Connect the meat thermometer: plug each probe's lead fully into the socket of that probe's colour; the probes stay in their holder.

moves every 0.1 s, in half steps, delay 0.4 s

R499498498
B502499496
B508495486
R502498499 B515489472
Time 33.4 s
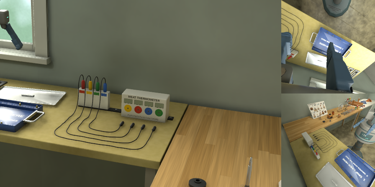C520 R367614653500600499400500509090e355501571

B522484459
B528479448
B532475438
B535472431
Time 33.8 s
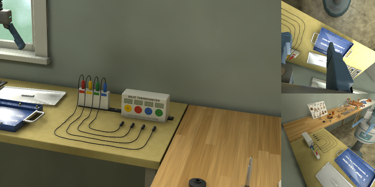C520 R371613655500600499401501512090e356501573

B537471428
B538471427
B537471429
B535473434
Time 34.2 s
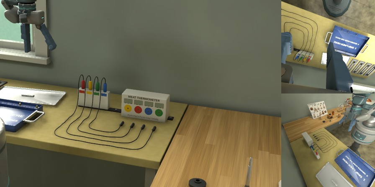C520 R403614661500600499404500528090e372501582

B531476441
B526480450
B520485462
B513491476
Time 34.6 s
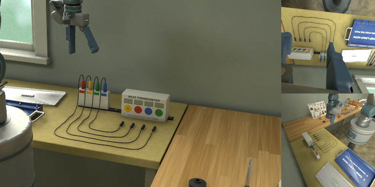C520 R444614661500600499412500548090e397501590

B505496490
hold
hold
hold
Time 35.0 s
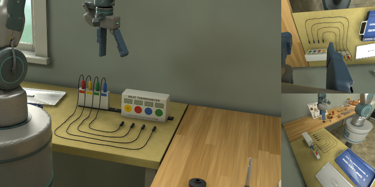C520 R471614656499600500420500560090e415501592

hold
hold
hold
hold
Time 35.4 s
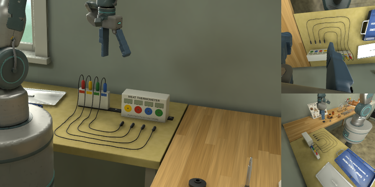C520 R471613655500600499421500561090e417501592

R507508501501498502460
R519520505503494505460
R534534511505490509460
R544546512506486510460
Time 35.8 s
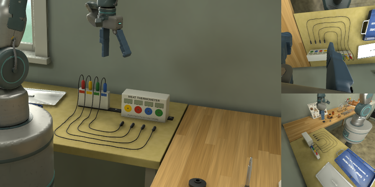C520 R472614656500600499421500561090e418501593

R551552513507484512471
R552554512508484514500
R552556515508484514500
R552558515508484514500
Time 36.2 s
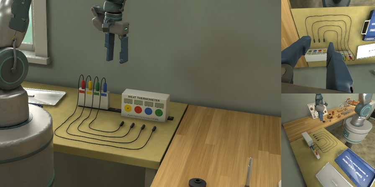C520 R477620657495600502417495556049e423504596

R551558513508484514500
R549558514509484511500
R547558515509484511500
R545558514507486512500
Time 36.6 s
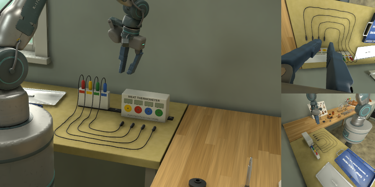C520 R489632661483598506412482545021e438512605

R538552511506488510500
R530544509507490508500
R524536505505494504500
R522538506
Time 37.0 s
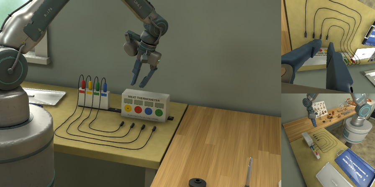C520 R500646664472596509410470532021e454525612

R526556510
R532574512
R525576509500500500500
R512566505
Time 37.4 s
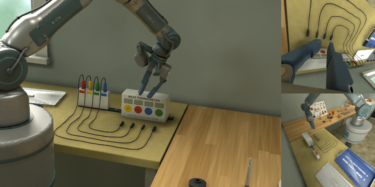C520 R507656665465593510410464526021e465537615

R501546502
R497526502
R496510500
hold
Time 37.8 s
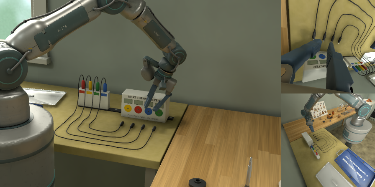C520 R514672667465593509410463525021e472551619

hold
hold
hold
hold
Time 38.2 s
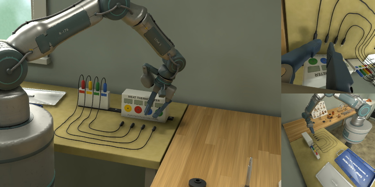C520 R513678668465593510410464526021e474556621

hold
R496494500
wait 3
R492510498500500500494
R484524495
R476540495
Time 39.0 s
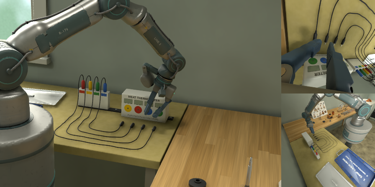C520 R513677668465593510410464526021e474555620

R473548497
R476550498
R483542498
R490530499
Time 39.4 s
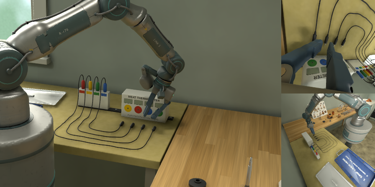C520 R512680667465593510410464526015e474556621

R493518499
R496508500
hold
R497500499
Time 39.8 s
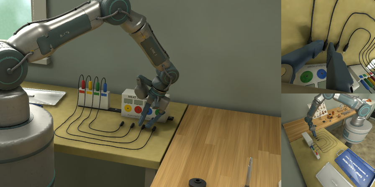C520 R508691667465593510410464526015e475561623

hold
hold
R497502499
R497502499502500499486
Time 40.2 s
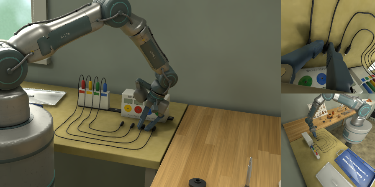C520 R507693667465593510410464526015e475562624

hold
hold
hold
hold
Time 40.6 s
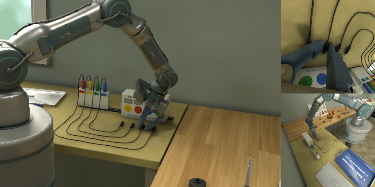C520 R507693667465593510410464526015e475562624

hold
hold
hold
R494484501
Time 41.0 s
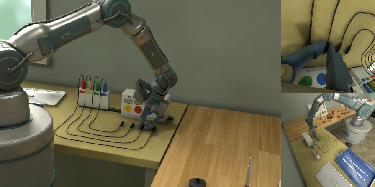C520 R507694667466593510410464525009e476562624

R489468504
R474458515
R456460527
R436470540
R424482549
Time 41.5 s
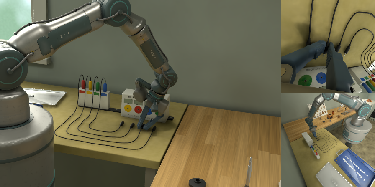C520 R507692667466593510410464525009e475562623

R431488550
R449492544
R474494535501498502500
R491496525
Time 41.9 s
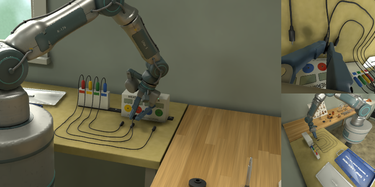C520 R496685674466594510410465525009e469554626

R500496512
hold
hold
hold
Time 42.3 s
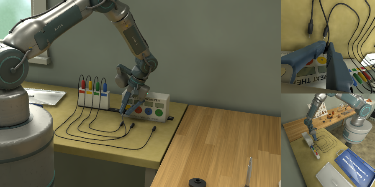C520 R488684684466593510410464525009e463552632

hold
hold
hold
hold
R500498500
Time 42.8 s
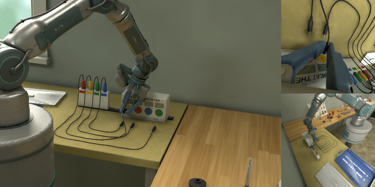C520 R488684685465593510410464525009e463553633

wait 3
R498498501
R501498506
R502498508
R501498511
R500496512
R501496511
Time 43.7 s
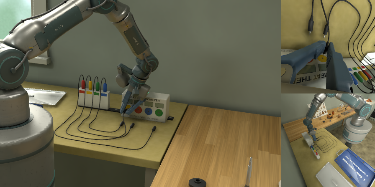C520 R488684685465593510410464525009e463554633

hold
hold
hold
R500496509
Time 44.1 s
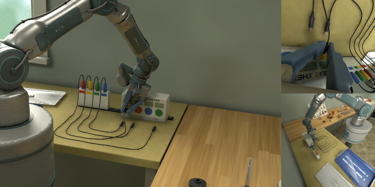C520 R489684687465593510410464525009e463555634

R503498514
R503498517
R504498519
R504498519
R504498516
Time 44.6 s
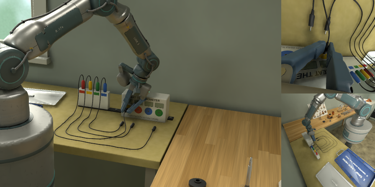C520 R489684688465593509410464525009e463556634

hold
hold
R501498506
R499498498
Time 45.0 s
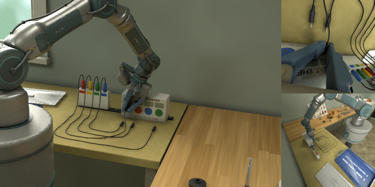C520 R490684690465593509410464525009e463558635

R497498495
R498498492
hold
hold
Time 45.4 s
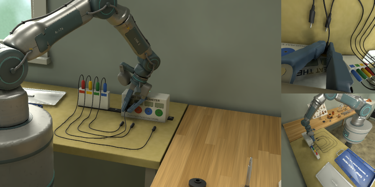C520 R490684690465593509410464525009e463558635

R498496497
hold
hold
hold
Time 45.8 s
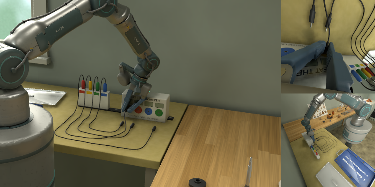C520 R490684690465593510410464524009e463557635

R498496497500500500512
hold
hold
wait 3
R504482491
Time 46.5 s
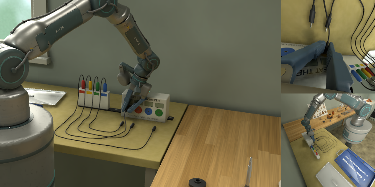C520 R490684690465593510410464524015e463557635

R512466484500502500500
R529456475
R548460462
R567478451
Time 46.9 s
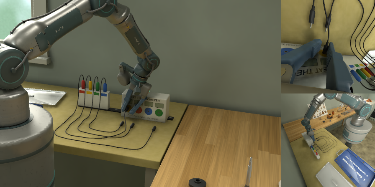C520 R490684690465593510410464524021e463557635

R578496443
R585506439
R585506439
R573504446
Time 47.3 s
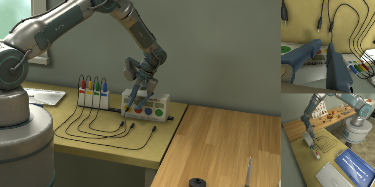C520 R498676683465593510410464525021e465552630

R557504454
R538502470
R523500483
R510498492
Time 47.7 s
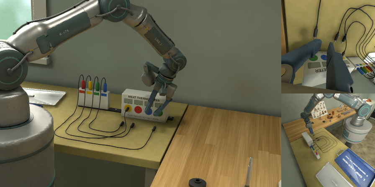C520 R516677670465593510410463525021e474558622

hold
hold
hold
hold
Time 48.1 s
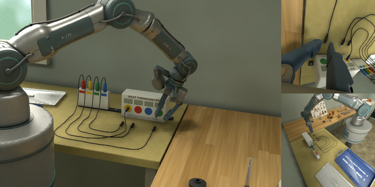C520 R524678664465593510410463525021e479562618

hold
hold
R496496500
hold
R496496500
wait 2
R491508500499500498494
R486522499
R478538498500500500500
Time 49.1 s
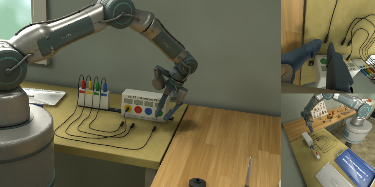C520 R524678664465593510410464525021e479562618

R476548498
R476550498
R483540498
R488528500
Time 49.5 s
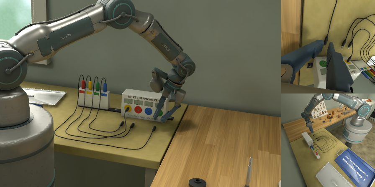C520 R523682664466593510410464525015e479562618

R493518499
hold
hold
R496502500500500500486
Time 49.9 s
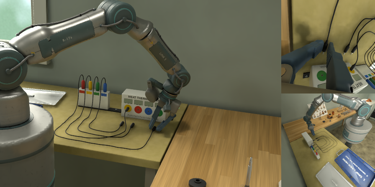C520 R519692664465593510410464525015e480567620

hold
hold
hold
hold
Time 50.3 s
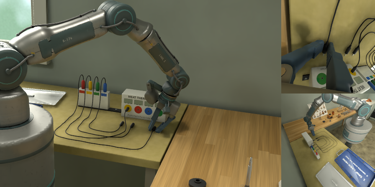C520 R518693664466593510410464525015e480568620

hold
R494484501
R489468504
R476458514
R457460526
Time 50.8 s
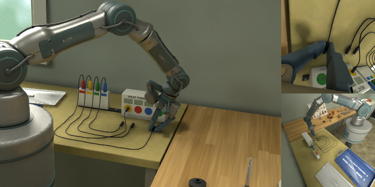C520 R518694664466593510410464525009e480568621

R436470540
R424482549
R432488551
R450490546
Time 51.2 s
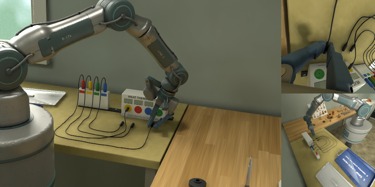C520 R516689665466593510410464525009e478563621

R474494535
R490496524501500502500
R498496513
hold
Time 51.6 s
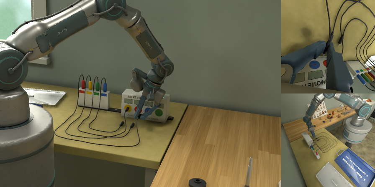C520 R502684676466594509410465525009e470557627

hold
hold
R499498498
hold
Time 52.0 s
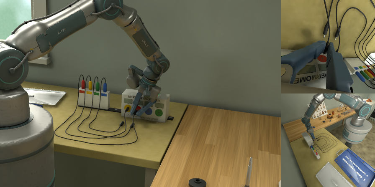C520 R499684682465593509410464525009e468558630

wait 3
R499496503
R498496505
R500498509
R501498511
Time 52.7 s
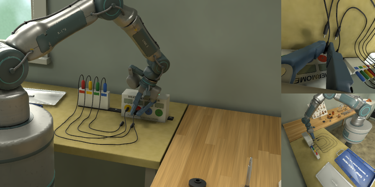C520 R499684682465593510410464525009e468558630

R501498511
R499498510
R499496507
hold
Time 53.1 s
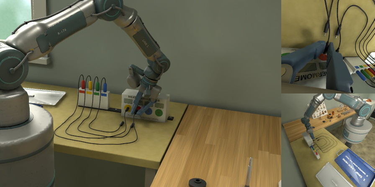C520 R500684683465593510410464525009e468559630

hold
R500496509
R502496515
R502496515
R503496517
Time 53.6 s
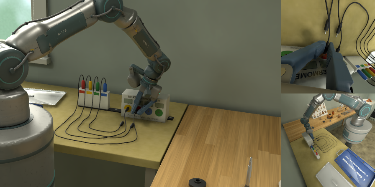C520 R500684685465593509410464525009e468560631

R503496517
R501496513
hold
hold
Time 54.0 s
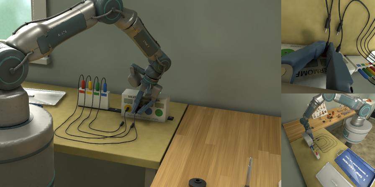C520 R501684687465593509410464525009e468562632

R498496505
R497496499
R497496495
R496496493
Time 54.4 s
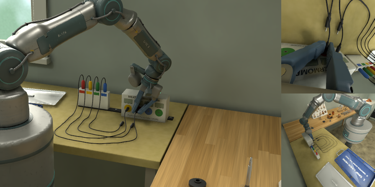C520 R501684687465593509410463526009e468563633

hold
R494496494
hold
hold
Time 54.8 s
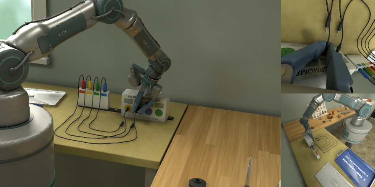C520 R501684687465593510410464525009e468562632

R496496497500500500500
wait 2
R498496497
R497498499
hold
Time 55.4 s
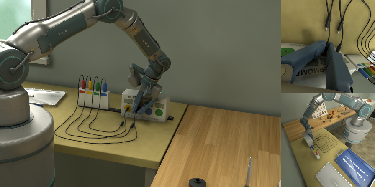C520 R501684687466593510410464525009e468561632

hold
hold
R497498499500500500512
hold
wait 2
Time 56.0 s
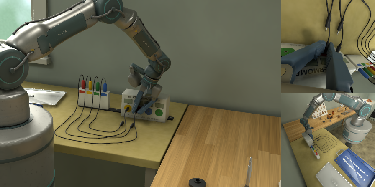C520 R501684687465593510410464525009e468561632

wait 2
R501484493
R505472484
R510464474
R516468466
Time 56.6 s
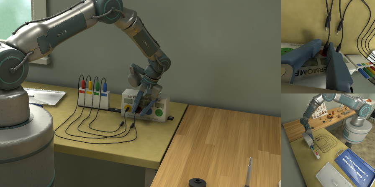C520 R501684687465593510410464525022e468561632

R520480462
R517494461
R512500468
R506500478
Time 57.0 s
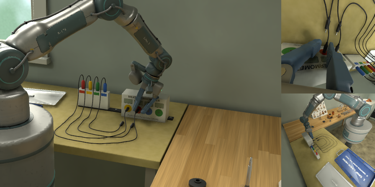C520 R502680684465593510410464525022e468557630

R501500490
hold
hold
hold
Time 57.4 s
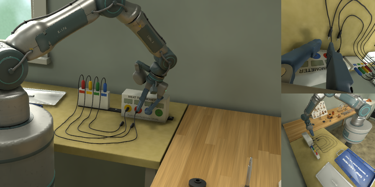C520 R506678676465593510410464525022e470555625

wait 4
R498496497
hold
R497498499
hold
R497500499500500500494
